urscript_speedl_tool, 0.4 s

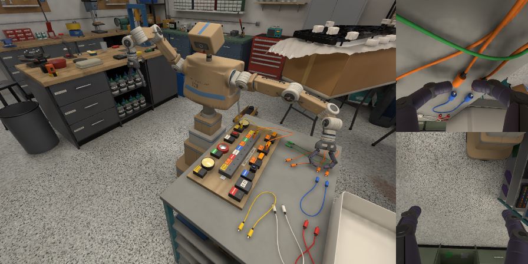R -399 438 1125, -1 100 -2, 80 0 -60, 126, tips 0 -74 146, 0 74 147. L 642 706 625, -15 86 -49, 96 0 -30, 27, tips 0 22 130, 0 -22 130. Base. Camera 1551, 0 60 80, 100 0 0

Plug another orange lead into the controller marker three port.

speedl(in_tool([0.000, -0.001, 0.000, 0.00, 0.00, 0.00]), a=5) # right
rq_move(0) # right
set_thumb([0.000, 0.000, 0.000]) # right
set_index([0.000, 0.000, 0.000]) # right
speedl(in_tool([0.003, -0.008, 0.035, 0.00, 0.00, 0.00]), a=5) # left
rq_move(201) # left
set_thumb([0.000, 0.000, 0.000]) # left
set_index([0.000, 0.000, 0.000]) # left
set_base([0.000, 0.000, 0.000])
